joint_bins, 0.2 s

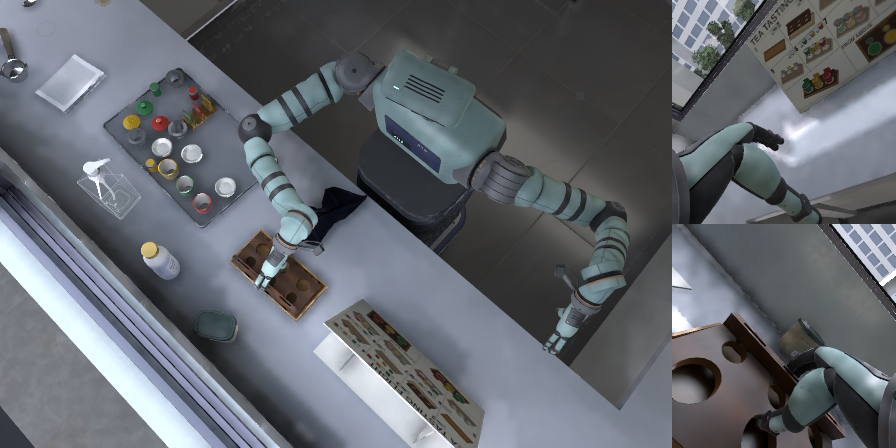R joints 82 40 -64 99 58 -94 104, 620 -45 36, 23 1 -97, 97 3 23, 51, tips 13 7 105, 18 70 105, 3 70 105. L joints -35 57 81 124 118 -109 48, 253 563 145, 0 -1 -100, -94 -34 0, 81, tips 13 10 103, 18 -89 104, 3 -89 105. Torso joints 170. Base. Camera 781 306 1479, -26 -22 -94, -68 73 2

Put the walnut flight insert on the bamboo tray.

128 126 126 128 127 124 129 115 128 128 128 128 128 128 128 128 128 128 128 128 128 128 128 128 255 128 128 128 128 128 128 128 128 128 128 128 128 128
